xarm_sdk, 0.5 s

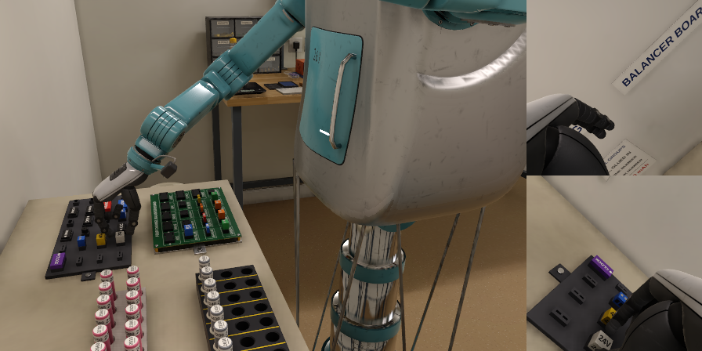R 481 -145 40, 0 1 -100, 100 -1 0, 11, tips 15 28 125, 15 65 126, 6 43 74. L 517 -36 506, 0 0 -100, -100 0 0, 96, tips 15 12 123, 21 -106 124, 4 -106 125. Base. Camera 397 654 476, -23 -89 -39, -97 25 0
right.set_servo_cartesian([481.2, -145.3, 39.8, -179.9, -0.4, 89.7])
right.set_gripper_position(97)
right.move_thumb(14.9, 28.3, 124.7)
right.move_index(15.3, 65.3, 125.5)
right.move_middle(6.4, 43.3, 74.2)
left.set_servo_cartesian([516.6, -36.3, 505.8, -179.8, -0.1, -89.9])
left.set_gripper_position(850)
left.move_thumb(15.2, 12.0, 123.1)
left.move_index(21.2, -105.7, 124.2)
left.move_middle(4.1, -106.2, 125.3)
base.move(0.0, 0.0, 0.0)

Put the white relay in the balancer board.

right.set_servo_cartesian([480.6, -144.8, 31.7, -179.8, 0.0, 89.7])
right.set_gripper_position(98)
right.move_thumb(14.8, 28.4, 124.7)
right.move_index(15.2, 65.0, 125.5)
right.move_middle(6.3, 43.5, 74.1)
left.set_servo_cartesian([516.5, -36.5, 506.0, -179.7, -0.1, -90.0])
base.move(0.0, -0.1, 0.0)
